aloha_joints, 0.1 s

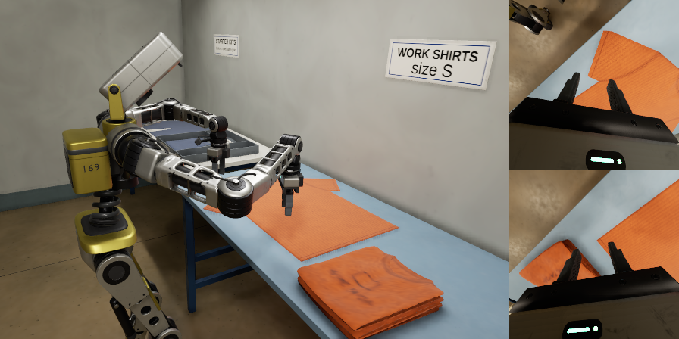R joints 68 59 -57 94 -100 105 -124, 461 -344 205, 0 0 -100, 43 90 0, 50. L joints 93 30 -95 102 92 -86 21, 425 87 182, 0 0 -100, 78 62 0, 50. Torso joints 444. Base. Camera -183 -1213 724, 48 81 -34, 86 -51 2
[1.622, 0.524, -1.655, 1.785, 1.602, -1.505, 0.359, 0.46, 1.189, 1.027, -0.991, 1.636, -1.750, 1.829, -2.165, 0.46, 0.444, 0.000, 0.000, 0.000]

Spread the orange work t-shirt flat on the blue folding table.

[1.580, 0.565, -1.677, 1.792, 1.556, -1.471, 0.171, 0.46, 1.172, 0.962, -1.016, 1.529, -1.804, 1.779, -2.146, 0.46, 0.444, 0.000, 0.000, 0.000]
